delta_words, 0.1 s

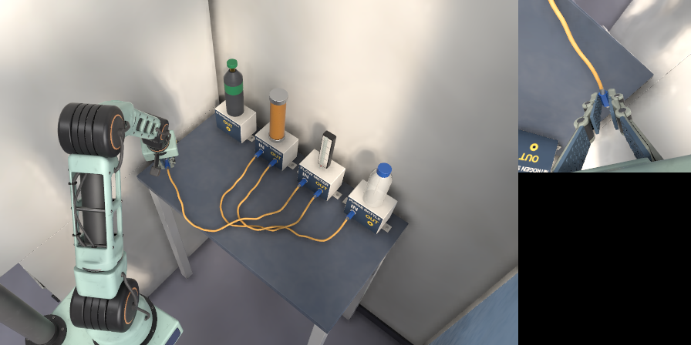R -296 1100 819, -7 95 31, -97 0 -22, 14. Base. Camera 1167, 0 82 58, 100 0 0

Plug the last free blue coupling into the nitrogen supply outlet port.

R right 26 up 8 away 20 cw 9 close 14 B500500500
